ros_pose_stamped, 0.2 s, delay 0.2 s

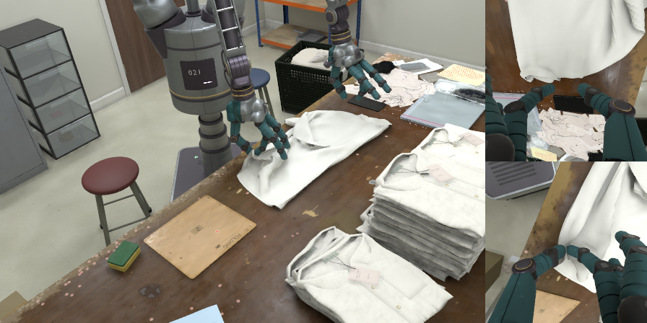R 558 217 833, 5 7 -100, 25 97 8, 0, tips 0 -15 232, 37 124 232, 0 12 235, -37 124 232. L 256 658 863, 20 17 -97, -74 -62 -26, 53, tips 0 42 232, 37 -164 207, 0 -39 235, -37 -164 207. Camera 1999 247 1851, -80 -4 -60, 2 99 -10
right_pose: {position: {x: 0.5584, y: 0.2168, z: 0.8326}, orientation: {x: 0.125, y: 0.991, z: 0.038, w: 0.019}}
right_gripper: {position: 0.0000}
right_thumb: {thumb_x: 0.0000, thumb_y: -0.0155, thumb_z: 0.2322}
right_index: {index_x: 0.0368, index_y: 0.1241, index_z: 0.2319}
right_middle: {middle_x: 0.0000, middle_y: 0.0118, middle_z: 0.2353}
right_ring: {ring_x: -0.0368, ring_y: 0.1243, ring_z: 0.2318}
left_pose: {position: {x: 0.2563, y: 0.6575, z: 0.8631}, orientation: {x: -0.897, y: 0.422, z: -0.056, w: 0.118}}
left_gripper: {position: 0.0532}
left_thumb: {thumb_x: 0.0000, thumb_y: 0.0425, thumb_z: 0.2322}
left_index: {index_x: 0.0368, index_y: -0.1638, index_z: 0.2066}
left_middle: {middle_x: 0.0000, middle_y: -0.0391, middle_z: 0.2347}
left_ring: {ring_x: -0.0368, ring_y: -0.1638, ring_z: 0.2068}

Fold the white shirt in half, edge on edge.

right_pose: {position: {x: 0.5397, y: 0.1790, z: 0.8272}, orientation: {x: 0.060, y: 0.997, z: 0.037, w: 0.011}}
right_thumb: {thumb_x: 0.0000, thumb_y: 0.0075, thumb_z: 0.2214}
right_index: {index_x: 0.0369, index_y: 0.1238, index_z: 0.2320}
right_middle: {middle_x: 0.0000, middle_y: -0.0244, middle_z: 0.2165}
right_ring: {ring_x: -0.0369, ring_y: 0.1241, ring_z: 0.2319}
left_pose: {position: {x: 0.2568, y: 0.6578, z: 0.8631}, orientation: {x: -0.897, y: 0.422, z: -0.056, w: 0.119}}
left_thumb: {thumb_x: 0.0000, thumb_y: 0.0427, thumb_z: 0.2321}
left_index: {index_x: 0.0369, index_y: -0.1635, index_z: 0.2062}
left_middle: {middle_x: 0.0000, middle_y: -0.0394, middle_z: 0.2348}
left_ring: {ring_x: -0.0369, ring_y: -0.1646, ring_z: 0.2060}
